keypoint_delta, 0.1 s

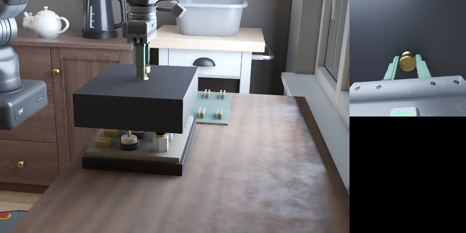R -73 247 1069, 0 100 0, -15 0 -99, 33. Base. Camera 464, 0 32 95, 100 -1 0

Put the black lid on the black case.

R501520539499500492502500509 B500500500
